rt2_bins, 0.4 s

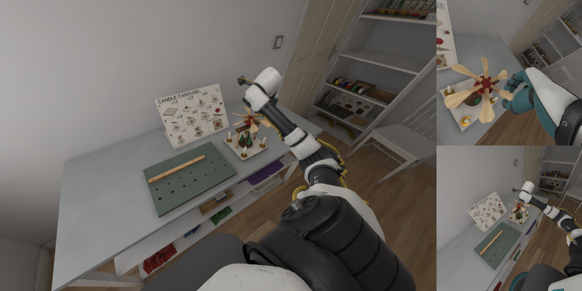R 438 -578 290, 4 -6 -100, 43 -90 7, 21, tips 15 29 124, 24 65 126, 7 65 125, -10 40 66, -22 39 59. Base. Head -36 45. Camera 71 -54 683, 56 -41 -72, -59 -81 1

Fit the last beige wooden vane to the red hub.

1 128 128 128 128 128 128 199 128 128 128 128 128 128 128 128 128 128 128 128 128 128 128 128 128 128 128 128
